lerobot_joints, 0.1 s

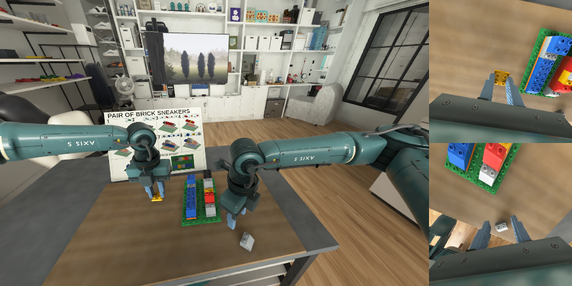R joints 96 39 -95 125 -88 86 44, 350 -114 83, 1 0 -100, 66 -75 1, 44. L joints 108 31 -112 98 -76 76 59, 464 122 87, -1 0 -100, -7 -100 0, 25. Torso joints 310. Base. Camera 119 -14 463, 85 -13 -50, -15 -99 0
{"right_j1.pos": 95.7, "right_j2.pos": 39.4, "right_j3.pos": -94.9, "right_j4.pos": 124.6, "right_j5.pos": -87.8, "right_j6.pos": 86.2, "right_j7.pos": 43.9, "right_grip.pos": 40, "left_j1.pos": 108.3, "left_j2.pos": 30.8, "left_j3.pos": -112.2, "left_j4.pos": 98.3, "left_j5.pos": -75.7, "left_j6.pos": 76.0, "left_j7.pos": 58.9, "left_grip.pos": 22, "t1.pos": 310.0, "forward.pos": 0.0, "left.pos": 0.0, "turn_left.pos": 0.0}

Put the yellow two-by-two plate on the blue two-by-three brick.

{"right_j1.pos": 94.0, "right_j2.pos": 43.7, "right_j3.pos": -97.3, "right_j4.pos": 131.4, "right_j5.pos": -91.0, "right_j6.pos": 84.9, "right_j7.pos": 39.9, "right_grip.pos": 40, "left_j1.pos": 105.6, "left_j2.pos": 19.6, "left_j3.pos": -110.5, "left_j4.pos": 87.1, "left_j5.pos": -74.3, "left_j6.pos": 76.2, "left_j7.pos": 60.5, "left_grip.pos": 0, "t1.pos": 310.1, "forward.pos": 0.1, "left.pos": -0.2, "turn_left.pos": 0.0}
